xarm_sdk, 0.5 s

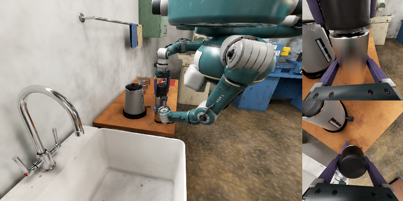R 299 -163 1022, 0 0 -100, -83 -55 0, 72. L 303 -177 909, 25 -93 -26, -97 -25 0, 72. Camera 210 643 1357, 17 -88 -44, -98 -20 2
right.set_servo_cartesian([298.6, -162.9, 1022.3, -179.9, 0.1, -56.4])
right.set_gripper_position(765)
left.set_servo_cartesian([302.6, -176.8, 908.7, 179.8, -74.7, -75.1])
left.set_gripper_position(768)

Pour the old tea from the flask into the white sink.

right.set_servo_cartesian([298.7, -162.9, 1022.3, -179.9, 0.1, -41.0])
right.set_gripper_position(665)
left.set_servo_cartesian([302.2, -177.1, 908.9, 180.6, -75.0, -75.7])
left.set_gripper_position(681)
